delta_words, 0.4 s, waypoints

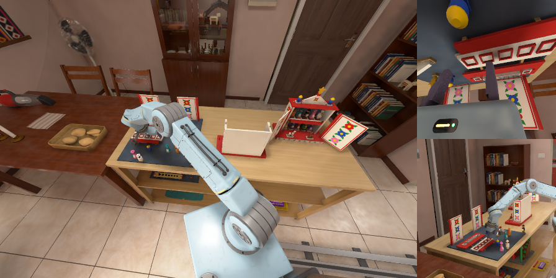R -369 638 584, 3 95 30, -99 0 12, 66. Base. Head -19 49. Camera 710, 0 76 66, 100 0 0

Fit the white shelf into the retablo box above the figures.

R left 24 down 14 near 1 ccw 1 B500500500
